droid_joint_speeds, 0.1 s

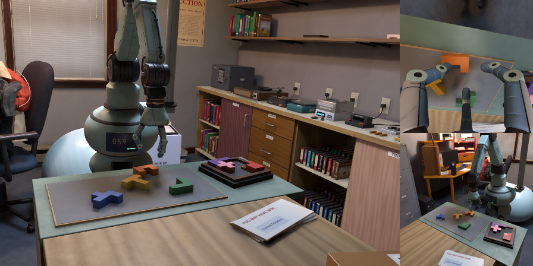R joints -11 26 118 -3 29 -69, 415 83 89, 2 0 -100, 13 99 0, 63, tips 0 -39 147, 34 20 147, -34 20 146. Torso joints 296. Base. Camera 1531 -70 438, -94 26 -24, 25 97 6

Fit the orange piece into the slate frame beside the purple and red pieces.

[0.21, 0.06, 0.05, 0.12, -0.08, -0.33, 0.55, 0.000, 0.000, 0.000, 0.000, 0.000, 0.000, 0.000, 0.000, 0.000, 0.000, 0.000, 0.000, 0.00]
